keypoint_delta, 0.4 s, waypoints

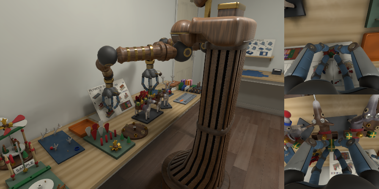R 61 471 1380, 1 100 1, -100 1 -4, 29, tips 0 -24 179, 24 0 179, 0 25 179, -25 0 179. L -267 600 1295, 1 100 0, 4 0 -100, 34, tips 0 27 178, 27 0 179, 0 -26 178, -26 0 179. Base. Camera 711, -1 35 93, 100 2 0

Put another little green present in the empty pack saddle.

R500526482485500499515500497t500505497i493500497m500492496r508499496 L500499501500501494500501503t500500500i500500500m500500500r500500500 B500500500
